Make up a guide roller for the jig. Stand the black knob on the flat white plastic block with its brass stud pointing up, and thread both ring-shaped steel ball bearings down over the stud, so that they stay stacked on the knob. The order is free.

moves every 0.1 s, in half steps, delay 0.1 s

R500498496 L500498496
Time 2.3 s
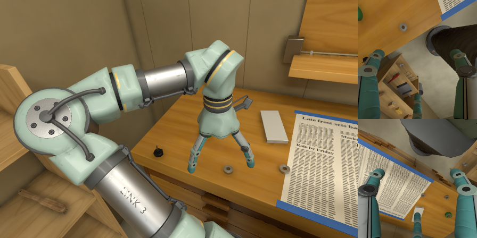C538 R587587306500600500412500548143t500418647i571541647m429541647e649551282 L513601340500600500588500452142t500582647i571459647m429459647e450543308

hold
L497496498
L488496500503498499500
L479496504503496499500
L469496505503494499500
L458498508503492499500
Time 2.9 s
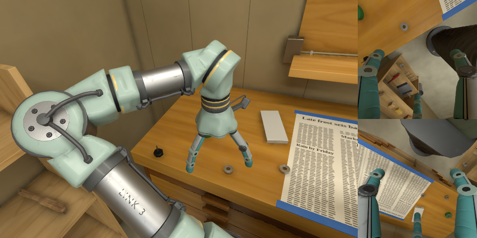C538 R587587305500600500412500548143t500418647i571541647m429541647e649551282 L511601341500600501588500453142t500582647i571459647m429459647e448545307

L451498508505490499500
L443502510505490499500
R502498497 L438504510504490498500
L436510511502490497500e456552483
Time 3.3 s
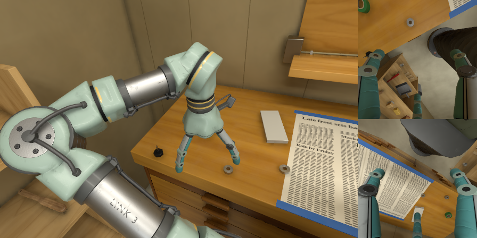C538 R587587305500600500412500548143t500418647i571541647m429541647e649551282 L501601344502600503591500458142t500582647i571459647m429459647e441550303

L434516510502490497500e457560486
L434522510502490497500e458568489
L437528509500490496500e461570491
L442532508498492496500e464574497
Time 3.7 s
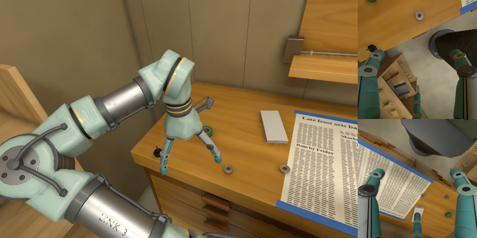C538 R587587306500600500412500548143t500418647i571541647m429541647e649551282 L491604346504600504593498463142t500582647i571459647m429459647e433562300

L451538508498494496500e469578505
L459542511498496496500e476582514
L469544514498498496500e482582519
L477544515495502497500e490580529
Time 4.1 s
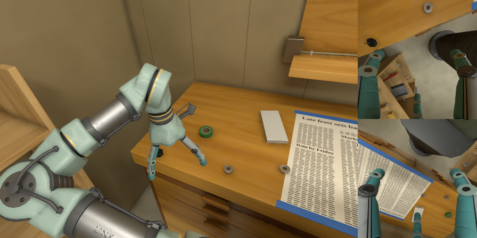C538 R587587305500600500412500548143t500418647i571541647m429541647e649551282 L481612348508600503594493467142t500582647i571459647m429459647e428576301

L488542516494504499500e497572536
L499540518496506500500e505568543
L507536520496506500500e513562549
L516530521497508501500e516556551
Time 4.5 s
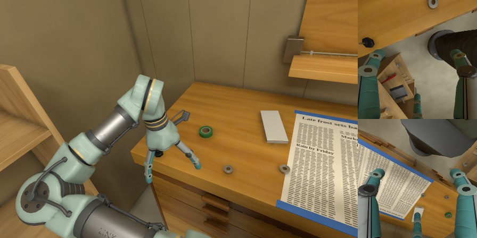C538 R587587306500600500412500548143t500418647i571541647m429541647e649551282 L480619351509600500593491465142t500582647i571459647m429459647e428588307

L522524522498510503500e521546554
L526518522500510504500e525534556
L528512524500510504500e527528553
L529506522501510505500
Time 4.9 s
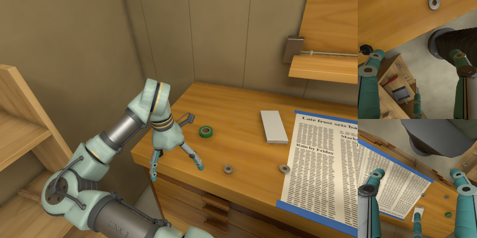C538 R587587306500600500412500548143t500418647i571541647m429541647e649551282 L483624356508600498591492460142t500582647i571459647m429459647e432594315

L527502521501510505500
L527498518503508506500e530510543
Re498500503 L525494517503508506500e526502539
L522492513503506506500e524498530
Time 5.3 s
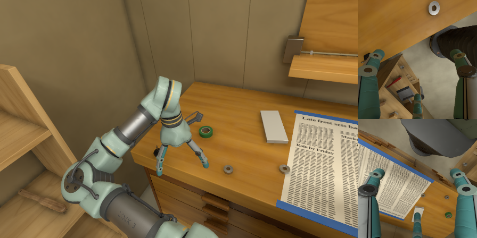C538 R587587306500600500412500548143t500418647i571541647m429541647e649551282 L488624360504600498589495455142t500582647i571459647m429459647e436596323

L519490511503506506500e521496527
L517492507e522494522
L513492505502504504500
hold
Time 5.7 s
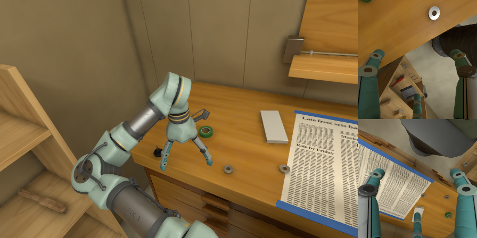C538 R587587306500600500412500548143t500418647i571541647m429541647e649551282 L491623362501600500588499452142t500582647i571459647m429459647e439596326

hold
L501496498
hold
hold
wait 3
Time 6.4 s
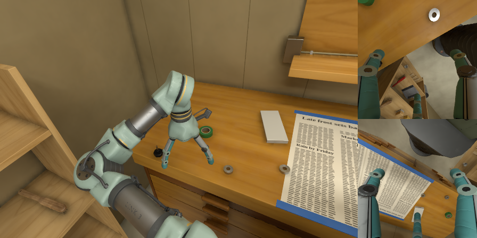C538 R587587306500600500412500548143t500418647i571541647m429541647e649551282 L491623363500600500587500451142t500582647i571459647m429459647e440595327

L501494494
L502494492
hold
hold
hold
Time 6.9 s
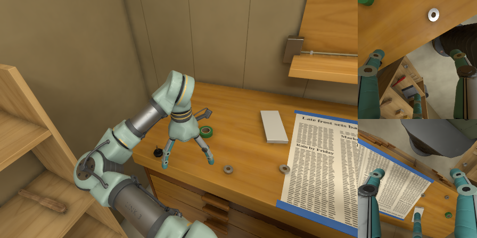C538 R587587306500600500412500548143t500418647i571541647m429541647e649551282 L491623362500600500587500451142t500582647i571459647m429459647e440595327

L496498502t500496500i496502500m504502500
L490498508t500488500i489506500m511506500
L482502515t500488500i490506500m510506500
L476502521t500490500i491506500m509506500
L470506527t500494500i491506500m509506500
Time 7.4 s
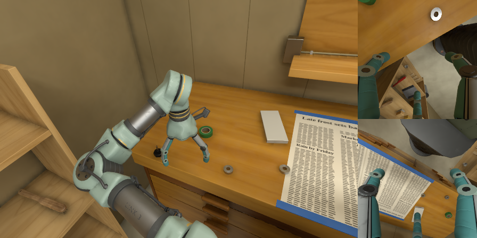C538 R587587306500600500412500548143t500418647i571541647m429541647e649551282 L488623366501600500587499451119t500568647i559466647m441466647e439595326

L465506532t500495500i490505500m510505500
L459508538t500495500i490505500m510505500
L457508542t500494500i490505500m510505500
L455510545t500492500i491505500m509505500
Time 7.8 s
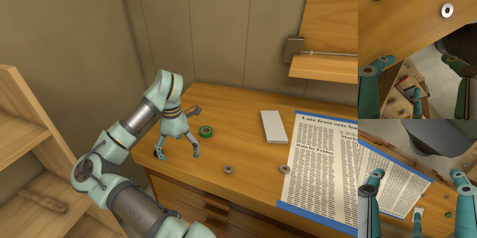C538 R587587306500600500412500548143t500418647i571541647m429541647e649551282 L481625373501600500587499451096t500561647i547473647m453473647e438596325

L453510544501500503500t500492500i496502500m504502500
L453512544t500491500i496502500m504502500
L453512544t500492500
L453514544t500496500i489507499m511507499
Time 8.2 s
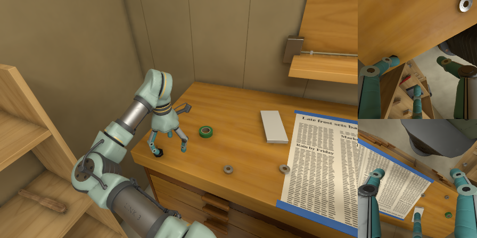C538 R587587306500600500412500548143t500418647i571541647m429541647e649551282 L474628380500600500587500451084t500551647i542475647m458475647e439596326

L453516544t500501500i499501500m501501500
L455518545t500495499i496503499m504503499
L456518543t500498500i504498500m496498500
L459520541t500498500
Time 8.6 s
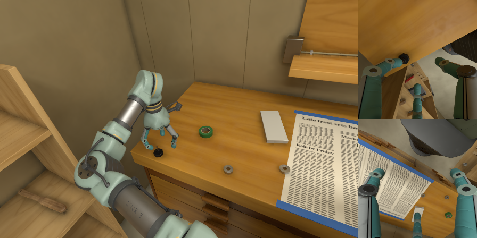C538 R587587306500600500412500548143t500418647i571541647m429541647e649551282 L465632389500600499587500451075t500548647i539478646m461478646e440596327

L463520534
L469522528i502499500m498499500
L476522521
L486522512
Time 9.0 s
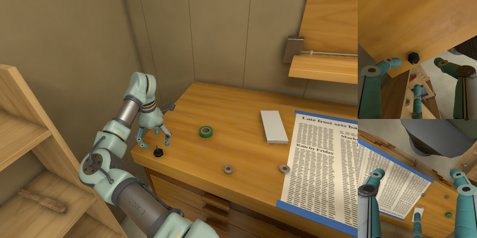C538 R587587306500600500412500548143t500418647i571541647m429541647e649551282 L460635394500600499587500451079t500548647i541476646m459476646e441597329

L491518507
L497512501
L498506499
hold
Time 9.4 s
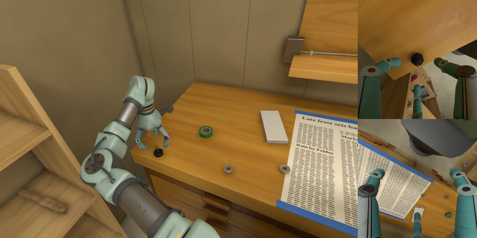C538 R587587306500600500412500548143t500418647i571541647m429541647e649551282 L459639395500600500587500451079t500548647i541476646m459476646e442598329

hold
hold
L502512497t500496500i496502500m504502500
L502530497t500488500i490506500m510506500
L504550498t500488500i490506500m510506500
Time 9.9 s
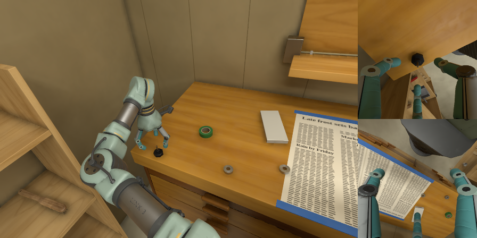C538 R587587306500600500412500548143t500418647i571541647m429541647e649551282 L459640395500600500587500452076t500546647i540477646m460477646e441598329

L504560498t500497500i496502500m504502500
L502558497t500492498i490506498m510506498
L502548497t500497499i498501499m502501499
L500532496t500491498i491505498m509505498
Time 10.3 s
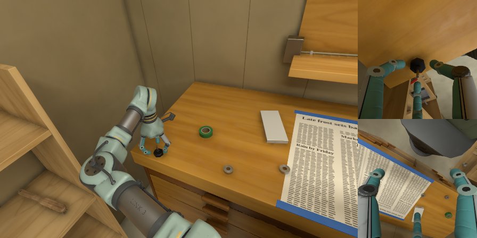C538 R587587306500600500412500548143t500418647i571541647m429541647e649551282 L459650395499600500587500451052t500535646i529483646m471483646e440601328

L500518496t500499501i499500501m501500501
Lt500497501i498501501m502501501
L502500497t500498501i498501501m502501501
L502498497t500496500
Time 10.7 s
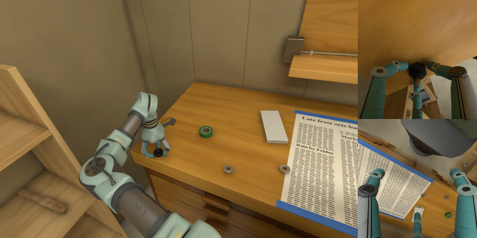C538 R587587306500600500412500548143t500418647i571541647m429541647e649551282 L459654395499600500587500452045t500531646i527485646m473485646e440601328

Lt500495500i496502500m504502500
Lt500496500i496502500m504502500
Lt500496500i496502500m504502500
Lt500497499i496503499m504503499
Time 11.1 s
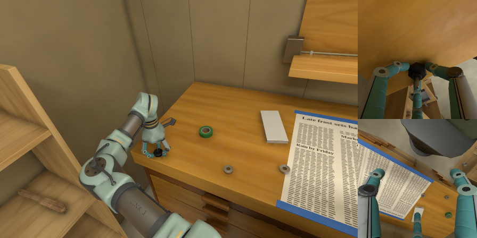C538 R587587306500600500412500548143t500418647i571541647m429541647e649551282 L459654395500600500587500451038t500526647i523486647m477486647e440601328

Lt500491496i489507495m511507495
L500488496t500486494i482511491m518511491
L502472497t500485494i482511491m518511491
L511448497t500486494
Re496500502 L530428501e518482520
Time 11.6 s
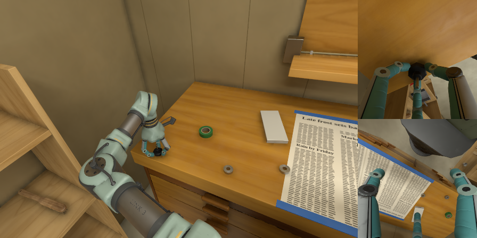C538 R587587306500600500412500548143t500418647i571541647m429541647e649551282 L460651395500600500587500452035t500525646i522487646m478487646e440600328

L559424502i482510491
L594436507
L619456508501500498500
L634476510
